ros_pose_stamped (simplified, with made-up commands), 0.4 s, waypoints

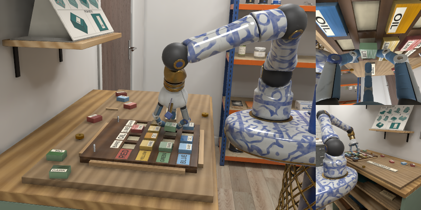R 417 254 75, 5 -46 -88, 84 -46 29, 35, tips 0 -28 147, 24 14 146, -18 10 145. Base. Camera 334 1241 418, 12 -95 -28, -99 -14 3
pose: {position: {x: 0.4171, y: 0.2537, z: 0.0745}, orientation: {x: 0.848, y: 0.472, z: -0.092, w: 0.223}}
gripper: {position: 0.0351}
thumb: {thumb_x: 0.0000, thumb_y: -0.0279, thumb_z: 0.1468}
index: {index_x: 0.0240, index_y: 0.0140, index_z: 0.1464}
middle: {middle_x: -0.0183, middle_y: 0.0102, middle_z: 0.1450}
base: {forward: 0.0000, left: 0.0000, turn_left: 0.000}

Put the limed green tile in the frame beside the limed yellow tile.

pose: {position: {x: 0.4166, y: 0.2536, z: 0.0663}, orientation: {x: 0.848, y: 0.476, z: -0.086, w: 0.214}}
gripper: {position: 0.0200}
thumb: {thumb_x: 0.0000, thumb_y: -0.0250, thumb_z: 0.1457}
index: {index_x: 0.0210, index_y: 0.0096, index_z: 0.1449}
middle: {middle_x: -0.0186, middle_y: 0.0107, middle_z: 0.1449}
